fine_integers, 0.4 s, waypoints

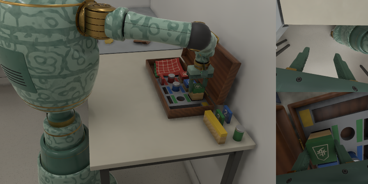R 431 -476 878, 0 2 -100, -69 72 1, 54. L 334 227 1003, 1 0 -100, -85 -53 -1, 60. Base. Camera -564 -796 1537, 69 45 -56, 56 -83 1
43113,-47567,87786,-11723,29054,204,5376,33444,22722,100280,-27412,15238,-83,5982,0,0,0

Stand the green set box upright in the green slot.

43116,-47507,86038,-11787,29067,82,4368,33437,22728,100305,-27412,15240,-85,5982,-3,-15,11
